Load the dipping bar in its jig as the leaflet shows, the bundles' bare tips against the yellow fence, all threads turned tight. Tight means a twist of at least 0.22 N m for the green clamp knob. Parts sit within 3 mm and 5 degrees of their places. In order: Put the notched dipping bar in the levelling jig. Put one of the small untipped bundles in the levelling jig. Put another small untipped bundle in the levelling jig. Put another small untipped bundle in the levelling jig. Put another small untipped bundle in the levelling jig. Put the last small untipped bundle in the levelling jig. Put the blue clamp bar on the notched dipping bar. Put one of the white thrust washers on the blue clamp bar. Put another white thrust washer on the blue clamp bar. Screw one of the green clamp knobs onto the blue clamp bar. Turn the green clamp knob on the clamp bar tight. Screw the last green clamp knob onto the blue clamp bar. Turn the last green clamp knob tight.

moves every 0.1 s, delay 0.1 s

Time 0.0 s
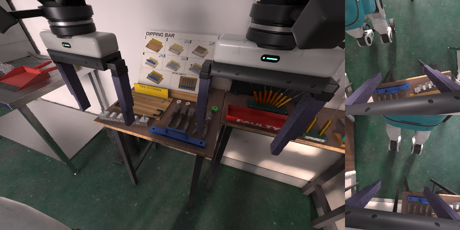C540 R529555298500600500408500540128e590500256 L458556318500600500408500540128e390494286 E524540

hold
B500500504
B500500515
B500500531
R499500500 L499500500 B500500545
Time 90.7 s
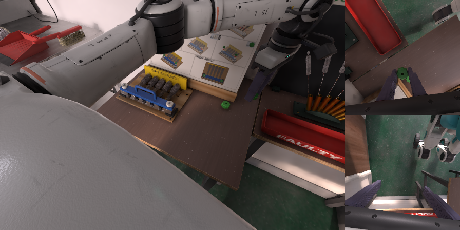C552 R607561230500600500421500561128e614524162 L565588341501600501423501437032e491528328 E538552

L447498512499480501500
L446500512499480501500
L446501512499481501500
L446501512499481501500
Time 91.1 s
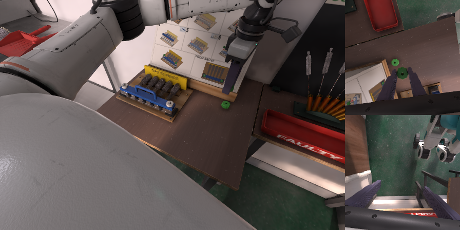C552 R607561230500600500421500561128e614524161 L543585346500600501445501416032e468527338 E538552

L446501512499480500500
L446501513499480500500
L446501513499480501500
L447501512500480501500
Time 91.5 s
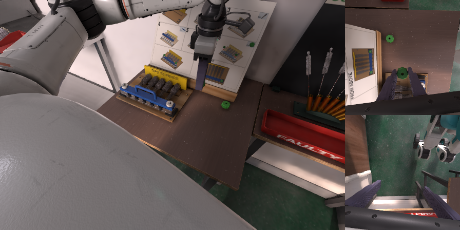C552 R607561230500600500421500561128e615524161 L520585351501600500472501404032e445528341 E538552

L447501512500480501500
L447500512499480501500
L447500512499481501500
L447500512500481501500
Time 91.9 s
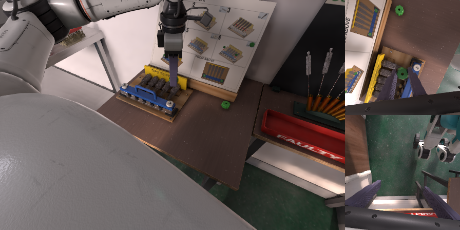C552 R607561230500600500421500561128e615524161 L496585357501600500503500400032e424530338 E538552

L447500513500480501500
L447500513500480501500
L447500512500481500500
L448501512500481500500
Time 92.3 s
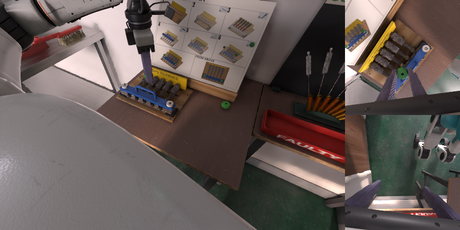C552 R607561230500600500421500561128e615524161 L473585362500600500532500405032e406532330 E538552

L450507512500481501500
L455514510500482501500
L470520507500487501500
L486521504500492500500
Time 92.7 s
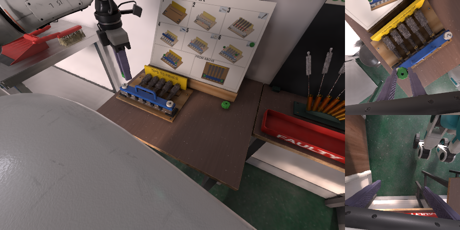C552 R607561230500600500421500561128e614524161 L451588367500600500558500418032e394534320 E538552

L497513501
L500504500
hold
hold
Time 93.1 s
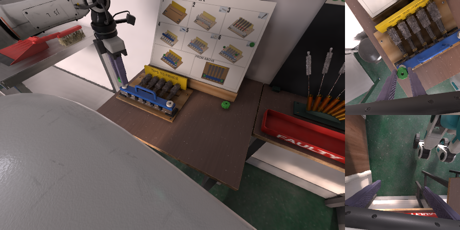C552 R607561230500600500421500561128e615524162 L448594368500600500563500423032e392534318 E538552

L500501500
L500503500500500501500
L500504500
L500504500
L500504500
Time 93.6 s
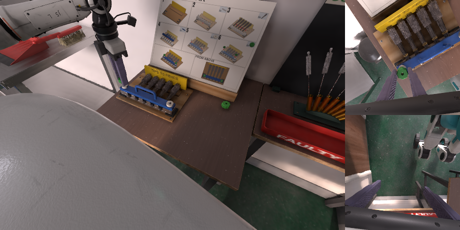C552 R607561230500600500421500561128e614524161 L447595368499600500563500423032e392534318 E538552

L500504500
L500504500
L500505500
hold
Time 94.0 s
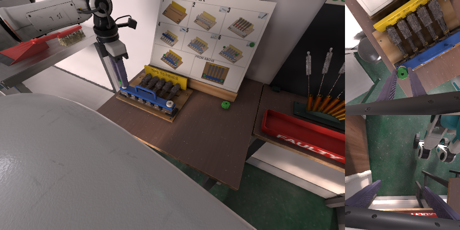C552 R607561230500600500421500561128e614524162 L448597368499600500563500423032e392535318 E538552

L500500500
hold
hold
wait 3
L499500500500503500500
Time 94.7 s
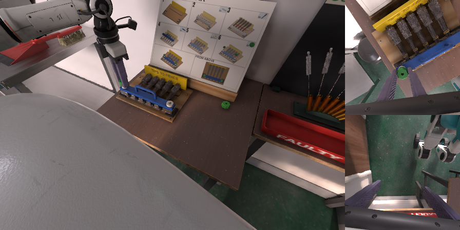C552 R607561230500600500421500561128e615524161 L448598368500600500563500423032e392535318 E538552

L499500501500520500500
L499500501500539500500
L499500501500547500500
L499500500500548500500
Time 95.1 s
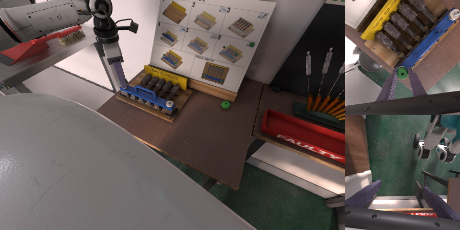C552 R607561230500600500421500561128e614524162 L448598368500600500529500404032e392535318 E538552

L499500500500548500500
L499500500500548500500
L499500500500549500500
L499500500500549500500
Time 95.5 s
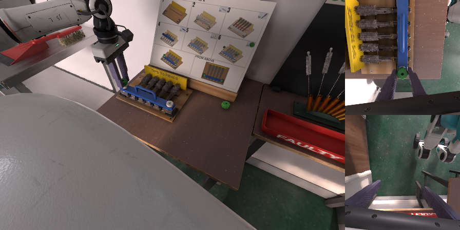C552 R607561230500600500421500561128e614524161 L448598368500600500458500409032e392535318 E538552

L499500500499548500500
L499500500499548500500
L499500500500548500500
L499500500500548500500
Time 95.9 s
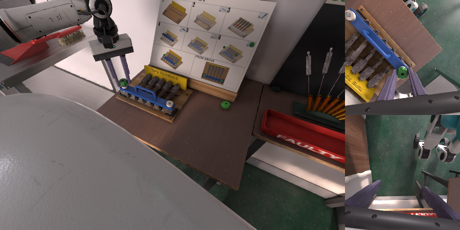C552 R607561230500600500421500561128e614524161 L448598368500600500408500461032e392535318 E538552

L499500500500548500500
L499500500500549500500
L499500500500549500500
L499500500500545500510
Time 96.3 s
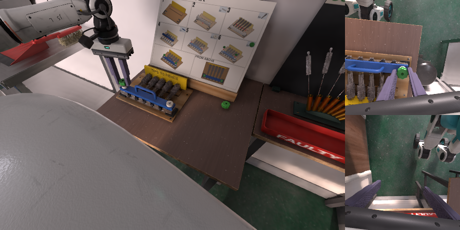C552 R607561230500600500421500561128e614524161 L448598368500600500406500533032e392535318 E538552

L499500500500528500500
L499500500500506500500
L499500500500478500500
L499500500500456500500
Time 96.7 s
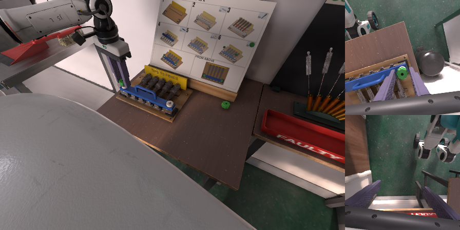C552 R607561230500600500421500561128e614524161 L448598368500600500418500558042e392535318 E538552

L500500500500447500500
L501500500500445500500
L501500500500445500500
L500500500500445500500
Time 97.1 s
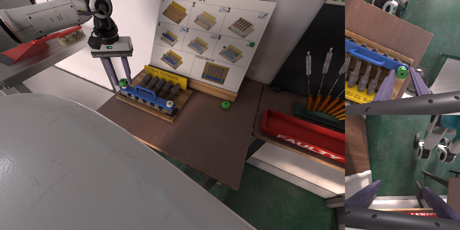C552 R607561230500600500421500561128e615524162 L448598368500600500402500482042e392535318 E538552

L500500500500445500500
L500500500500445500500
L500501500500446500500
L500500500500446500500
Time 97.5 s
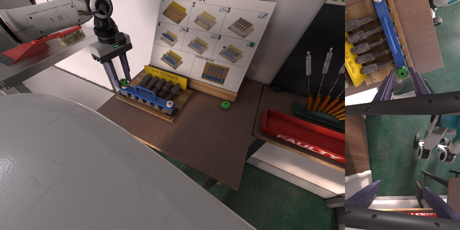C552 R607561230500600500421500561128e614524161 L447598368499600500447500415042e392535318 E538552

L500500500501445500500
L500500500501445500500
L500500500500445500500
L500500500500445500500
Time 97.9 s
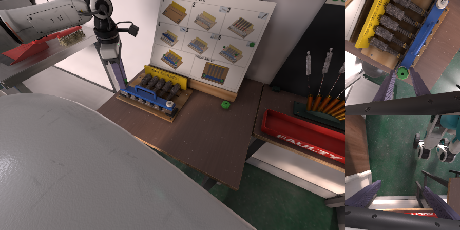C552 R607561230500600500421500561128e615524162 L447598368499600500527500404042e392536318 E538552

L500500500500445500500
L500500500501445500500
L500500500501446500500e499498500
L500500500500446500500
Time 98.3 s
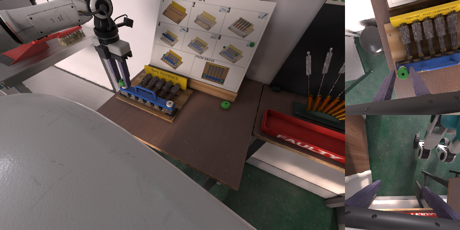C552 R607561230500600500421500561128e615524161 L447598368499600500589501455042e392536318 E538552

L500500500500445500500
L500500500500445500500
L500500500500445500500
L500500500500445500500
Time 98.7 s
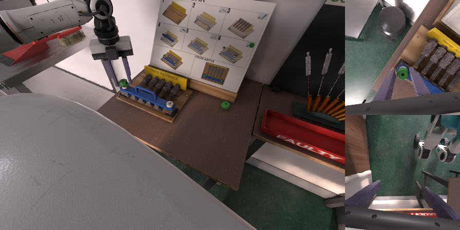C552 R607561230500600500421500561128e614524161 L447598368500600500594500535042e392536318 E538552

L500500500500445500500
L500500500500445501500
L500500500500445501500
L501500500500446500500
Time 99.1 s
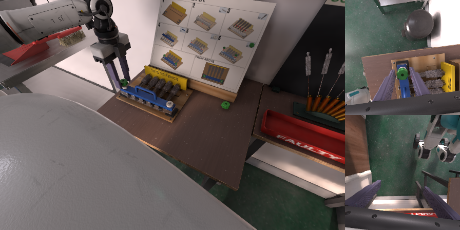C552 R607561230500600500421500561128e615524161 L447598368499600499536501593042e392536318 E538552

L500500500500446500500
L500500500500449500460
L500500500500468500460
L500500500500489500460
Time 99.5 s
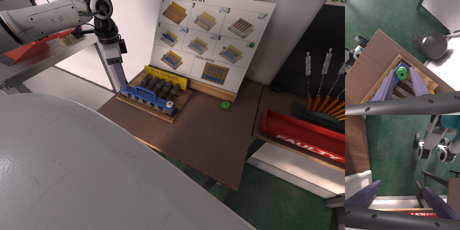C552 R607561230500600500421500561128e614524161 L448598368500600499462500593042e392536318 E538552

hold
hold
L499500501500500500490
L499500501500500500490
L499500501501500501490
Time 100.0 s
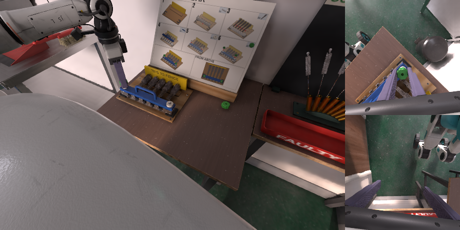C552 R607561230500600500421500561128e614524161 L448598368500600499459501591030e392536318 E538552

hold
hold
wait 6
L499500501500523500500
L499500501500547500500
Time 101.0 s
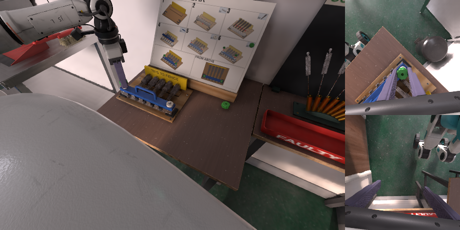C552 R607561230500600500421500561128e614524161 L448598368500600499459500591030e392536318 E538552

L499500501500555500500
L500500501500555500500
L500500500501555500500
L499500500500555499500
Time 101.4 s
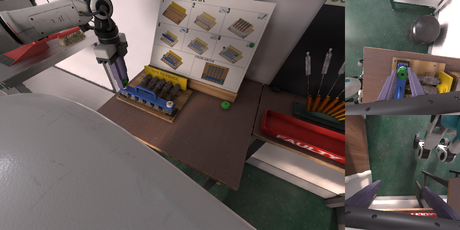C552 R607561230500600500421500561128e614524161 L448598368500600499532501595030e392536318 E538552

L499500500500555500500
L499500500500555500500
L500500500500555499500
L499500500500555499500
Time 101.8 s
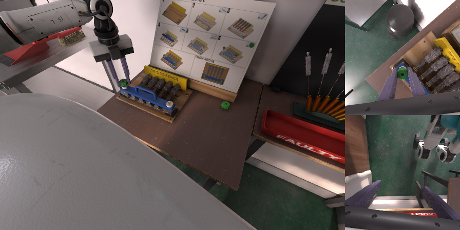C552 R607561230500600500421500561128e614524161 L448598368500600500592500540030e392536318 E538552

L499500500500555499500
L499500500500555499500
L499500500500555499500
L499500500499555499500
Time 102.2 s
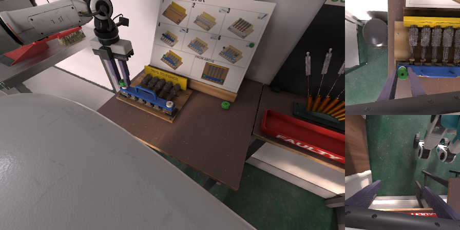C552 R607561230500600500421500561128e614524161 L448598368500600500591500459030e392536318 E538552

L499500500499555499500
L499500500499554499500
L499500500499554499500
L499500500499555499500
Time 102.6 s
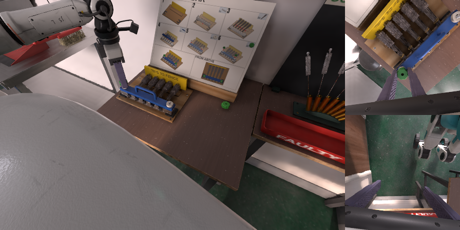C552 R607561230500600500421500561128e614524161 L448598368500600500531500405030e392537318 E538552

L499500500499555499500
L499500500499555499500
L499500500499555500500
L499500500499555500500
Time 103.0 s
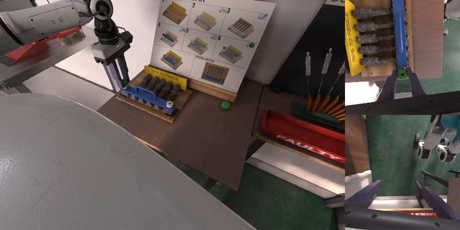C552 R607561230500600500421500561128e614524161 L448598368500600500451500413030e392537318 E538552

L499500501499555500500
L499500501499555500500
L499500501500554500500
L499501500500554500500
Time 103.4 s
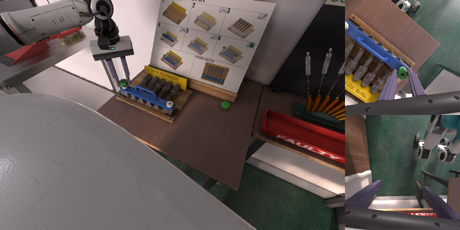C552 R607561230500600500421500561128e614524161 L448598368500600499403500478030e392537318 E538552

L499501500500555500500
L499500501500552500511
L499500501500532500500
L499500501500508500500
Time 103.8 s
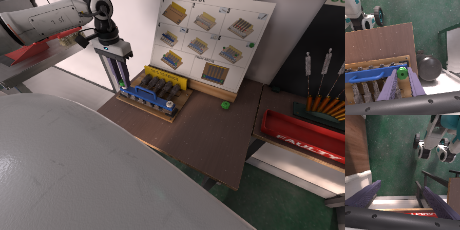C552 R607561230500600500421500561128e614524161 L448599368500600500416500555030e392537318 E538552

L500500500500479500500
L501500499500456500500
L500500500500447501500
L500501500499445501500
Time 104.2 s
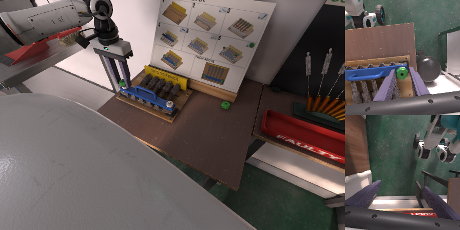C552 R607561230500600500421500561128e614524161 L448598368500600500406500534041e392537318 E538552

L500501500499445500500
L500500500500445500500
L500499500501445500500
L500500500500445500500e499496499
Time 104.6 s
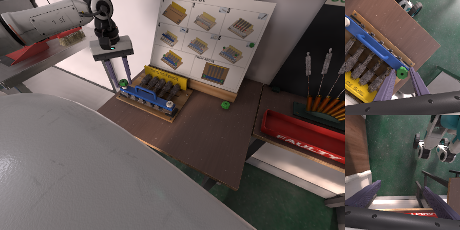C552 R607561230500600500421500561128e614524161 L447599368500600499412499453041e392537318 E538552

L500500500500445500500
L501500500500445500500
L500500500500446500500
L500500500500446500500
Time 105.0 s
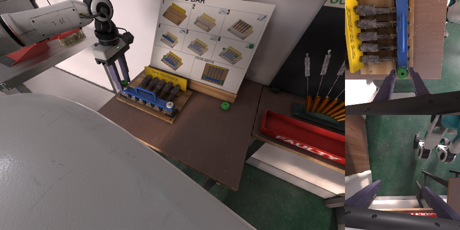C552 R607562230500600500421500561128e614524161 L448600368500600499476499403041e392537318 E538552

L500500500500445500500
L500500500500445500500
L500500500500445501500
L500500500500445501500
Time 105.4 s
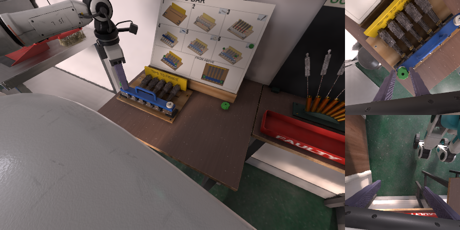C552 R607562230500600500421500561128e614524161 L448600368501600499555499416041e392537318 E538552

L500500500500445500500
L500500500500445500500
L500500500500445500500
L500500500500446501500
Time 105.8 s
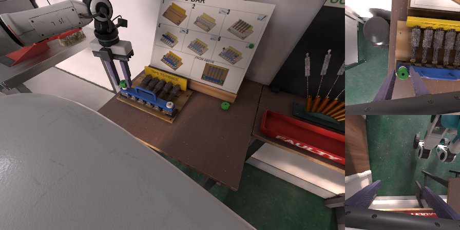C552 R607562230500600500421500561128e614524161 L448600368500600499599500485041e392537318 E538552

L500500500500446501500
L500500500500445500500
L500500500500445500500
L500500500500445500500
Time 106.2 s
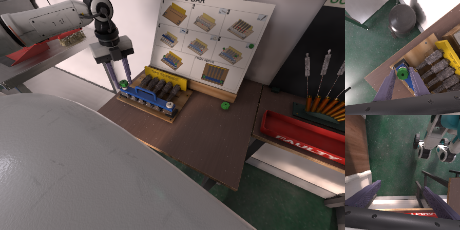C552 R607562230500600500421500561128e614524161 L448600368500600500578500562041e392537318 E538552

L500500500500445501500
L500500500500445501500
L500500500500445500500
L500500500500449500460
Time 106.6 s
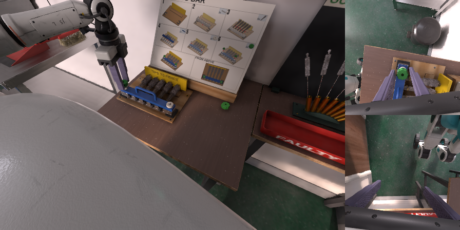C552 R607562230500600500421500561128e614524161 L447600368499600500506500600041e392538318 E538552

L500500500500469500500
hold
L500500500500499500500
hold
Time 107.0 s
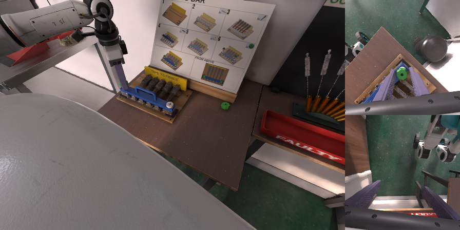C552 R607562230500600500421500561128e614524161 L447600368500600500459500591041e392538318 E538552

hold
hold
hold
L500500500500523500500
L500500500500546500500
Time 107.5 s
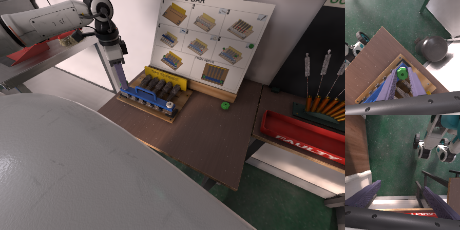C552 R607562230500600500421500561128e614524161 L448600368500600500459500591032e392538318 E538552

L500500500500554500500
L500500500500554500500
L500500500500555500500
L500500500500555500500
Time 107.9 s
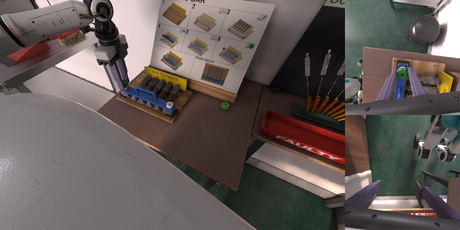C552 R607562230500600500421500561128e614524161 L448600368500600500532500595032e392538318 E538552

L500500500500555500500
L500500500500555500500
L499500500500555500500
L499500500500554500500
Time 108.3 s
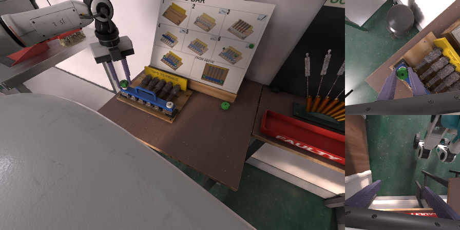C552 R607562230500600500421500561128e614524161 L448600368500600500592500540032e392538318 E538552

L499500500500554500500
L499500500500555500500
L499500500500555500500
L499500500500555500500
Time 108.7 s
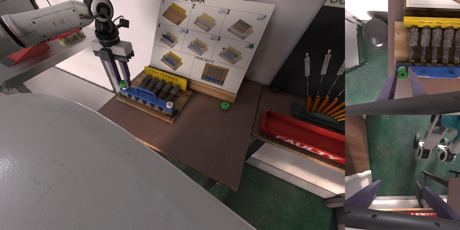C552 R607562230500600500421500561128e614524161 L448600368500600500591500459032e392538318 E538552

L499500500500555500500
L499500500500555500500
L498500500500554500500
L498500500500554499500
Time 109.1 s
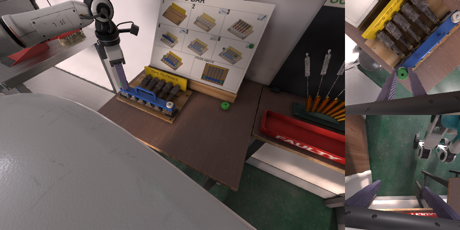C552 R607562230500600500421500561128e614524161 L448600368500600500531500405032e392538318 E538552

L498500500500555500500
L498500500500555500500
L498500501500554500500
L498500501500554501500
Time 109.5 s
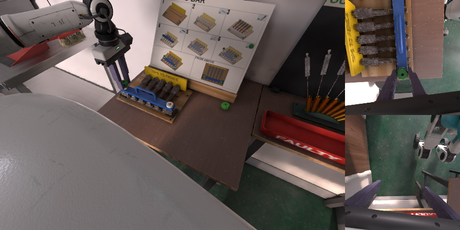C552 R607562230500600500421500561128e614524161 L448600368501600500451500413032e392538318 E538552

L498500501500555501500
L498500501500555500500
L498500501500555500500
L499500501501554500500
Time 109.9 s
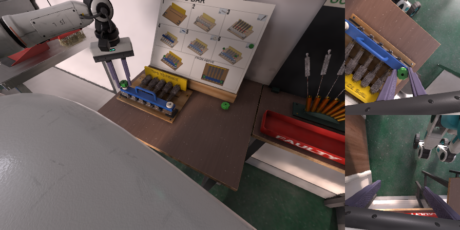C552 R607562230500600500421500561128e614524161 L448600368500600499403500477032e392538318 E538552

L499500501501554500500
L499500501500551500510
L499500501500532500500
L499500501501508500500
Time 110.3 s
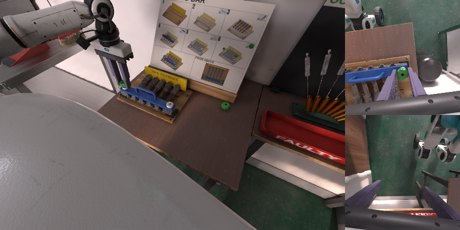C552 R607562230500600500421500561128e614524161 L448600368500600499416500554032e392539318 E538552

L500500500500479500500
L500500500500456500500
L500500500500447500500
L500500500500445500500
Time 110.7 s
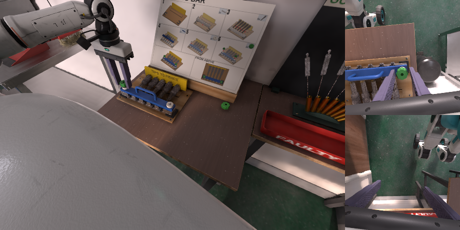C552 R607562230500600500421500561128e614524161 L448600368499600499406500533042e392539318 E538552

L501500500500445500500
L501500500500445500500
L500500500500445500500
L500500500500445500500
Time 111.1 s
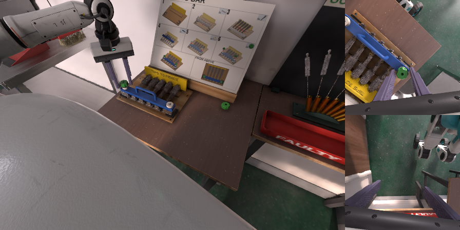C552 R607562230500600500421500561128e614524161 L448600368500600499412499452042e392539318 E538552

L500500500500446500500
L500500500500446500500
L500500500500445500500
L500500500500445500500
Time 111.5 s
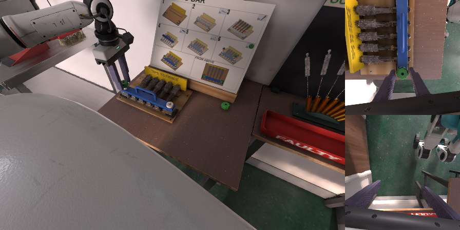C552 R607562230500600500421500561128e614524161 L448600368500600499476499403042e392538318 E538552

L500500500500445500500
L500500500500445500500
L500500500500445500500
L500500500500445501500
